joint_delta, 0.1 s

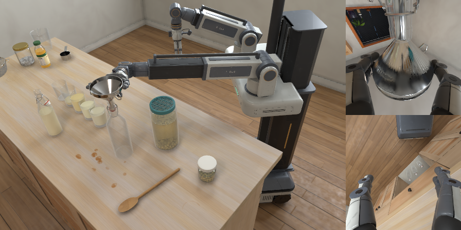R joints 0 113 5 0 -113 -90, 442 -170 1056, 0 0 -100, 0 100 0, 126, tips 0 -75 146, 12 74 147, -12 74 147. L joints 5 97 226 -106 -74 -8, 728 458 1278, 16 94 29, -99 13 9, 115, tips 0 68 145, 12 -59 147, -12 -69 147. Torso joints 623. Camera 481 1356 1899, 1 -75 -66, -100 4 -7

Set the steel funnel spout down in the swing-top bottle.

L500500500500500500506t500502500i500496500m500497500
